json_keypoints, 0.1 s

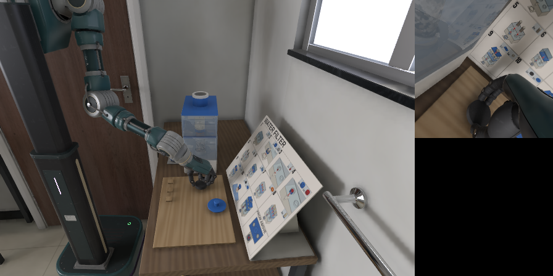R -138 -566 34, 0 0 -100, 23 -97 0, 40, tips 15 19 124, 24 74 125, 6 75 125, -9 40 59, -21 40 54. Base. Camera -847 -606 628, 87 2 -49, 2 -100 0
{"arm": {"points": [-137.8, -565.9, 154.1, -144.6, -536.9, 34.0, -130.7, -595.2, 34.1], "thumb": [15.2, 19.4, 124.2], "index": [23.9, 74.3, 125.4], "middle": [6.4, 74.6, 125.0], "ring": [-9.5, 40.1, 59.3], "little": [-21.3, 39.9, 53.7]}, "base": [0.0, 0.0, 0.000]}

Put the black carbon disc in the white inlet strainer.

{"arm": {"points": [-138.0, -565.8, 188.9, -143.1, -543.9, 68.8, -132.6, -588.1, 69.0], "thumb": [16.2, 32.8, 121.5], "index": [23.0, 67.1, 124.3], "middle": [6.3, 67.5, 123.1], "ring": [-9.6, 40.6, 58.1], "little": [-21.1, 40.4, 52.8]}, "base": [0.1, 0.1, 0.000]}
